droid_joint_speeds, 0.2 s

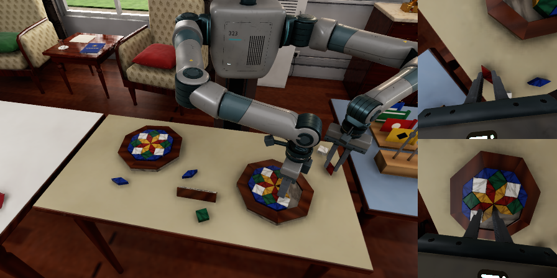R joints 87 -1 -94 67 -92 85 8, 657 102 46, 0 0 -100, -87 49 0, 30. L joints 91 56 -102 115 -95 79 26, 537 312 30, 0 0 -100, -54 -84 0, 23. Torso joints 645. Base. Camera 1112 -145 695, -73 0 -68, -1 100 1

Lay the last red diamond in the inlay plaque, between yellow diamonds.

[0.07, 0.09, 0.03, 0.05, 0.05, 0.06, 0.20, 0.76, 0.12, -0.08, 0.09, -0.03, 0.15, 0.14, -0.50, 1.00, -0.001, 0.000, 0.000, 0.00]
